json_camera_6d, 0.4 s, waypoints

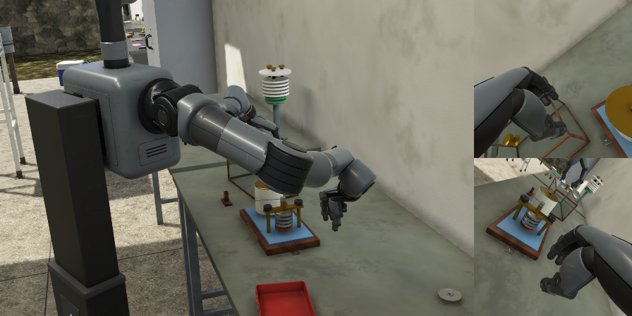R 265 175 1562, 1 88 47, -20 -46 87, 34, tips 17 21 123, 26 72 124, 6 72 124, -13 40 67. L 105 -25 1923, 6 94 34, -95 16 -27, 41, tips 17 -18 124, 26 -76 125, 6 -76 125, -15 -76 121. Base. Camera 837, -6 -94 -34
{"right": {"position": [0.265, 0.175, 1.562], "rotation": [-0.980, 0.103, -0.169, -0.197, -0.457, 0.867], "gripper": 0.034, "thumb": [0.017, 0.021, 0.123], "index": [0.026, 0.072, 0.124], "middle": [0.006, 0.072, 0.124], "ring": [-0.013, 0.040, 0.067]}, "left": {"position": [0.105, -0.025, 1.923], "rotation": [0.304, 0.308, -0.902, -0.951, 0.159, -0.267], "gripper": 0.041, "thumb": [0.017, -0.018, 0.124], "index": [0.026, -0.076, 0.125], "middle": [0.006, -0.076, 0.125], "ring": [-0.015, -0.076, 0.121]}, "base": [0.000, 0.000, 0.000]}

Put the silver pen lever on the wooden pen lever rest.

{"right": {"position": [0.265, 0.175, 1.562], "rotation": [-0.980, 0.103, -0.169, -0.197, -0.457, 0.867], "gripper": 0.034, "thumb": [0.017, 0.021, 0.123], "index": [0.026, 0.072, 0.124], "middle": [0.006, 0.072, 0.124], "ring": [-0.013, 0.040, 0.067]}, "left": {"position": [0.124, 0.038, 1.775], "rotation": [0.013, 0.340, -0.940, -0.998, 0.057, 0.007], "gripper": 0.041, "thumb": [0.016, -0.019, 0.124], "index": [0.026, -0.076, 0.125], "middle": [0.006, -0.076, 0.125], "ring": [-0.015, -0.075, 0.121]}, "base": [0.000, 0.000, 0.000]}
